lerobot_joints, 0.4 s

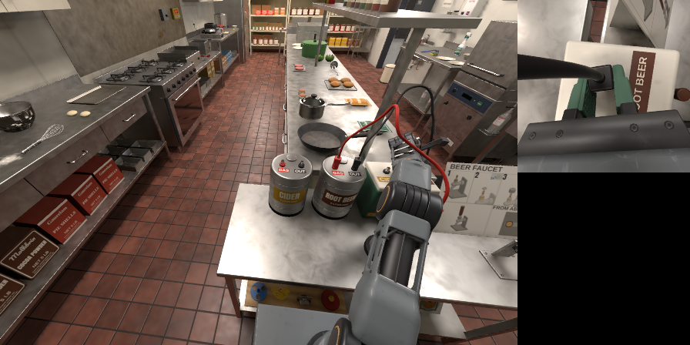R joints 24 60 42 -43 52 68, 673 -386 1025, 23 -70 -68, -95 -31 -1, 24. Torso joints 493. Base. Camera 21 176 1528, 74 8 -67, 11 -99 0
{"j1.pos": 24.2, "j2.pos": 59.9, "j3.pos": 41.7, "j4.pos": -43.5, "j5.pos": 51.6, "j6.pos": 68.0, "grip.pos": 26, "t1.pos": 493.4, "forward.pos": 0.0, "left.pos": 0.0, "turn_left.pos": 0.0}

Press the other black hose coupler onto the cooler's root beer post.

{"j1.pos": 24.4, "j2.pos": 62.3, "j3.pos": 40.5, "j4.pos": -42.4, "j5.pos": 51.4, "j6.pos": 67.6, "grip.pos": 0, "t1.pos": 492.5, "forward.pos": 0.0, "left.pos": 0.0, "turn_left.pos": 0.0}
